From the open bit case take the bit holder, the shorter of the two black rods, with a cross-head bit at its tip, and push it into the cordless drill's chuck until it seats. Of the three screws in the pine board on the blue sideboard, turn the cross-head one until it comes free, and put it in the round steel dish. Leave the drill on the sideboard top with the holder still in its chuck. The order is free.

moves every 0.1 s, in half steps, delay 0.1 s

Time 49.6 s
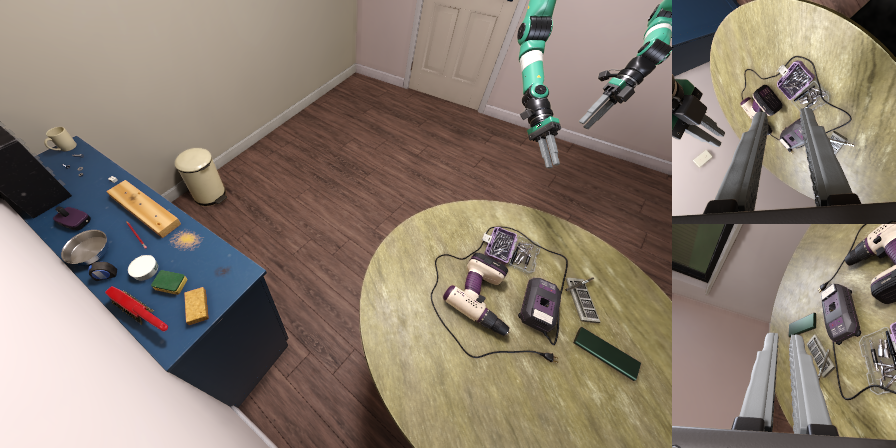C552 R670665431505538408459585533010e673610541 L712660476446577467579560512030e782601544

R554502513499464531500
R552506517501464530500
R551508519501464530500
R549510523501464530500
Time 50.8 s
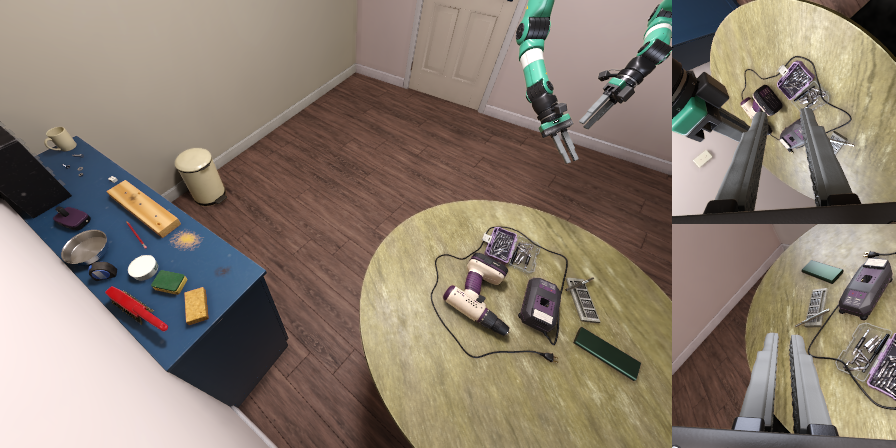C552 R693671443534551421412547492010e674612546 L712660476446577467579560512030e782601544

R524528540505466532500
R521530539503466533500
R518530542505466532500
R514532543506466533500
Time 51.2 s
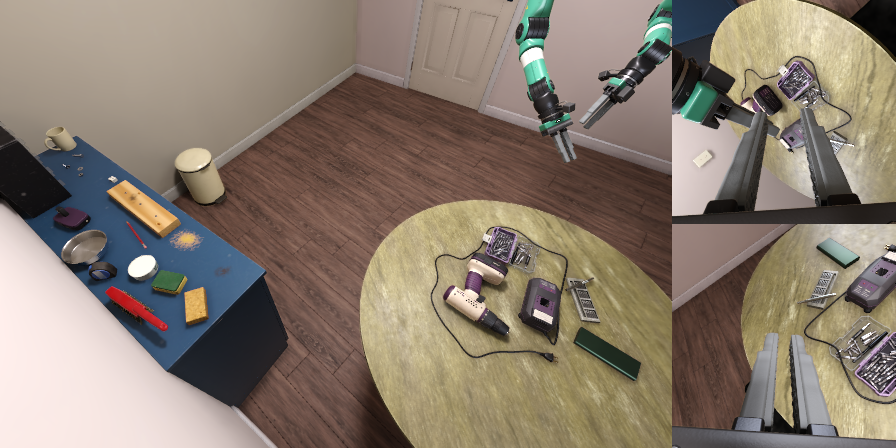C552 R698676450539560430408531475010e675612548 L712660476446577467579560512030e782601544

R508532545506466533500
R503534546506468533500
R499532547506468533500
R496532547508468532500
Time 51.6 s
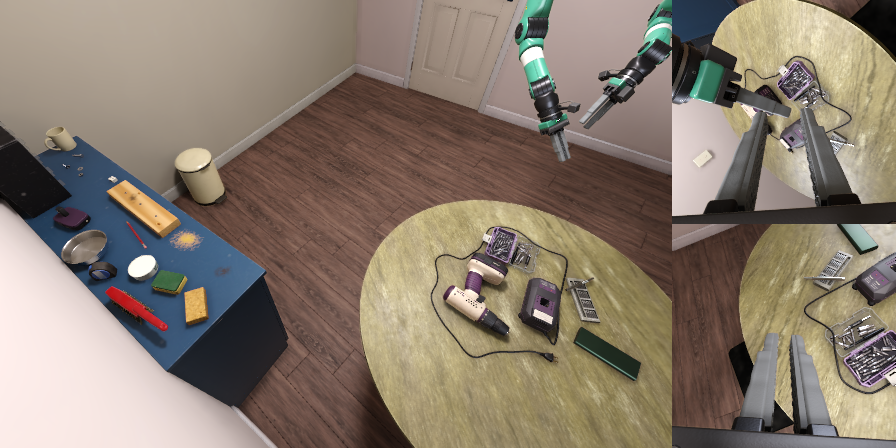C552 R699681457539569439410514458010e675613550 L712660476446577467579560512030e782601544

R496526539508472529500
R495522532507478525500
R496514521505486516500
R497508512
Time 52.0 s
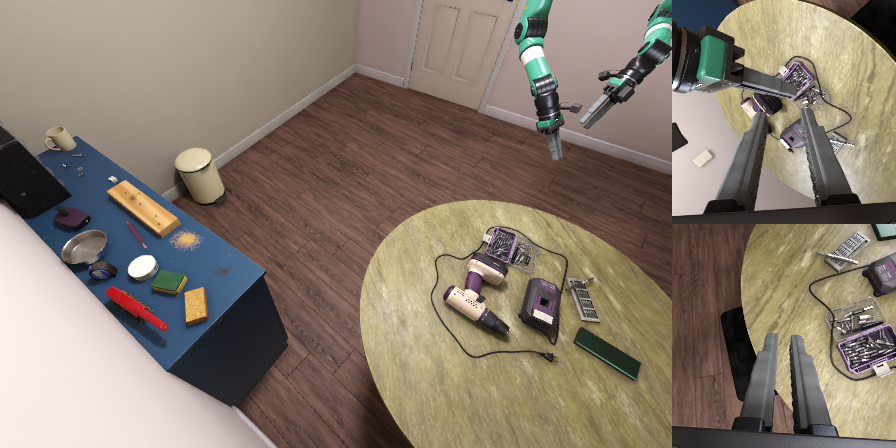C552 R698685464535578448416501445010e675613552 L712660476446577467579560512030e782601544

hold
hold
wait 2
B502498503
B504494509
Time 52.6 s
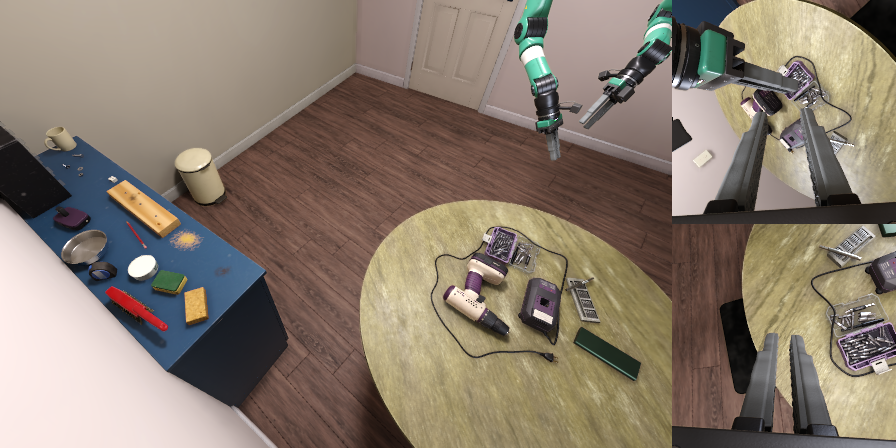C552 R698686465535579449418500443010e676613552 L712660476446577467579560512030e782601544

B507489516
B511485522
B514481528
R499500498 B517477534
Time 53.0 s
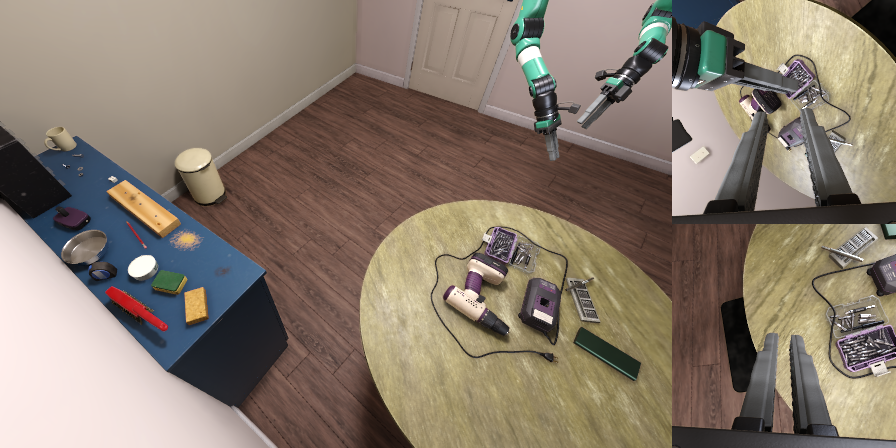C552 R696686464537579451420500440010e671613551 L710660477447577465578560515030e777601547

B520473539
B523470545
B526466551
B529463556
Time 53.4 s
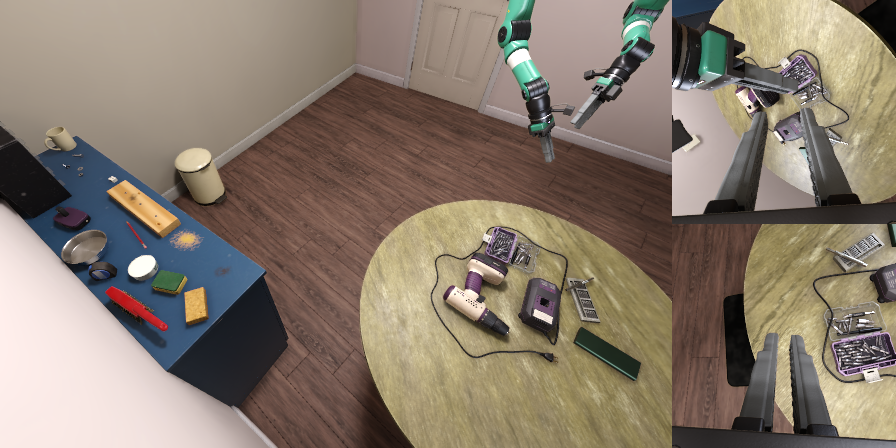C552 R691686462542579455426500432010e657613545 L704660476451577460576560523030e763601553

B531459561
B534457565
B536454570
B539452574
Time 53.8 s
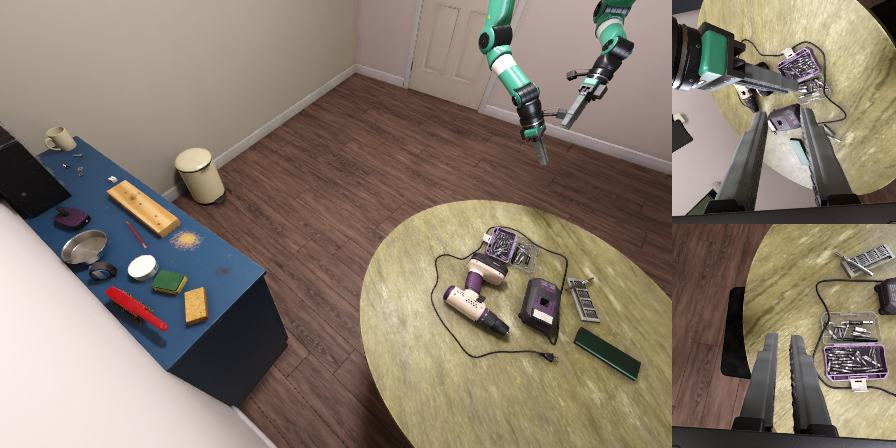C552 R684686459549579463439500421010e636613535 L694660474459577452571560536030e740601560

B541449578
B543447581
B544446584
B546444586
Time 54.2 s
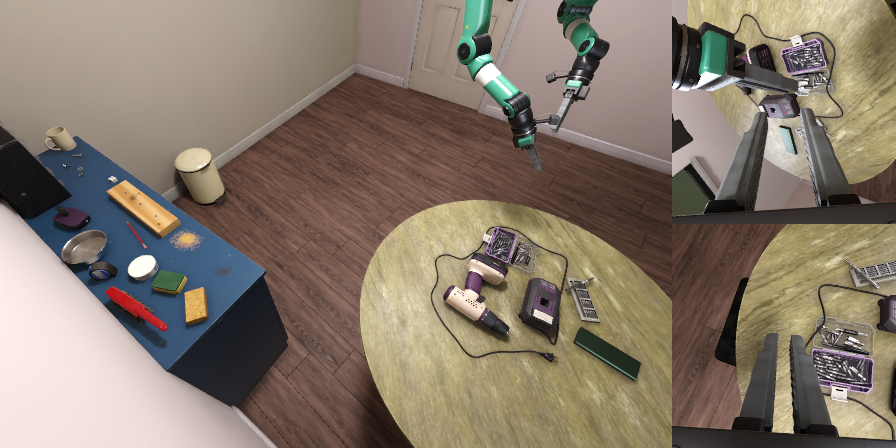C552 R676686452555579474457500410010e613613516 L683660469470577444562560550030e708601563

B547443588
B548442590
B548441591
B549441592
